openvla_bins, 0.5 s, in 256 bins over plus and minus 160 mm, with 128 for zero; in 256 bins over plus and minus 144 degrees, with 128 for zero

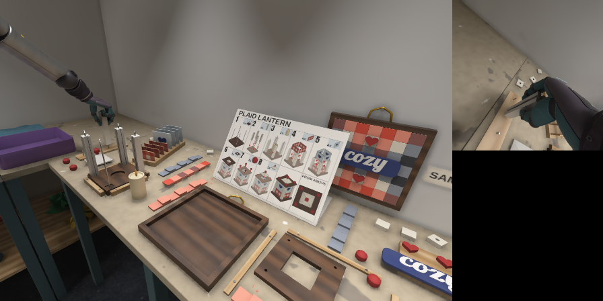R -588 -136 1020, -5 91 41, 59 -31 75, 19, tips 16 31 124, 24 65 125, 6 65 125, -10 40 60, -21 39 55. Base. Camera 466, 4 -91 -41

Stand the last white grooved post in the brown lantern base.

129 121 125 128 128 128 12 128 127 129 128 127 128 128 128 128 127 129 126 127 129 126 128 128 128
